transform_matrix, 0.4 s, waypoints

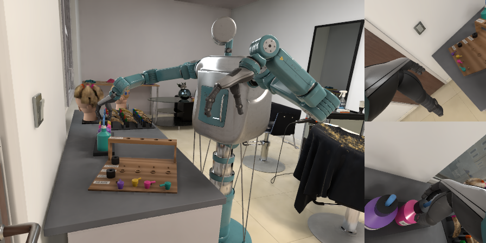R 539 -443 147, 0 -1 -100, 58 -81 0, 45, tips 14 17 124, 24 77 125, 6 77 125. L 438 381 339, 0 0 -100, -97 26 0, 96, tips 15 12 123, 21 -106 124, 4 -106 125. Base. Camera 976 883 476, -58 -78 -24, -81 59 6
right matrix: 0.812 0.584 -0.005 0.539 0.584 -0.812 -0.007 -0.443 -0.008 0.003 -1.000 0.147; gripper: 0.045; thumb: 0.014 0.017 0.124; index: 0.024 0.077 0.125; middle: 0.006 0.077 0.125
left matrix: -0.259 -0.966 -0.001 0.438 -0.966 0.259 0.000 0.381 0.001 0.001 -1.000 0.339; gripper: 0.096; thumb: 0.015 0.012 0.123; index: 0.021 -0.106 0.124; middle: 0.004 -0.106 0.125
base: 0.000 0.000 0.000

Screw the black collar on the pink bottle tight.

right matrix: 0.116 0.993 -0.005 0.538 0.993 -0.116 -0.002 -0.442 -0.003 -0.005 -1.000 0.148; index: 0.024 0.076 0.125
left matrix: -0.245 -0.970 -0.001 0.438 -0.970 0.245 -0.004 0.381 0.004 0.000 -1.000 0.339
